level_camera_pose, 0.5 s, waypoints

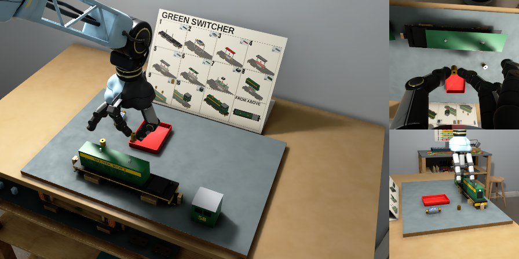R -123 714 793, 0 100 1, -93 0 38, 12, tips 0 -18 175, 30 107 170, 0 16 178, -30 107 170. Camera 857, 3 66 75, 100 -5 0
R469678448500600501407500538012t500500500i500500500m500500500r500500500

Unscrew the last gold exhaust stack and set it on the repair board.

R469699452501600501416500554000t500502499i500502499m500496499r500502499
